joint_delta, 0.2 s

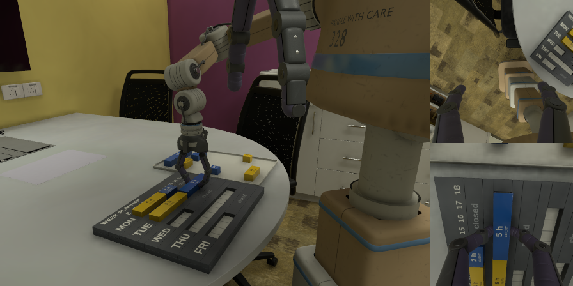R joints 72 42 -100 93 -68 -15 -2, 352 -315 40, -1 -1 -100, -79 62 0, 24, tips 0 -20 146, 0 20 146. L joints 128 25 -103 107 -84 33 -100, 359 197 369, 0 0 -100, 0 -100 0, 126, tips 0 75 146, 0 -74 147. Torso joints 545. Base. Camera 454 455 399, -20 -93 -30, -98 21 -1

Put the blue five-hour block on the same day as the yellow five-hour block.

R498499499499502499499486t500505499i500493498 B500500500
